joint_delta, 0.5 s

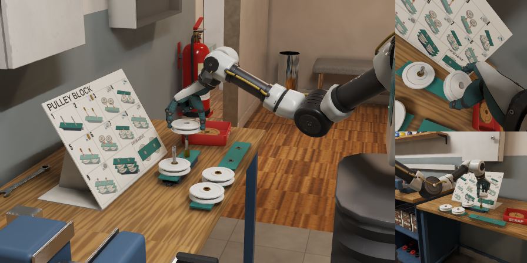R joints 40 31 73 30 -78 -7, 596 -466 979, 0 -1 -100, 100 -3 0, 83, tips 15 -1 125, 24 97 126, 6 98 125, -10 42 56, -22 42 51. Torso joints 388. Base. Camera 161 1001 1485, 25 -91 -33, -96 -26 0

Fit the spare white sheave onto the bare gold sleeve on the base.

R471485460495565483485t500520500i499490501m500489500r500500500l501500500 B500500500
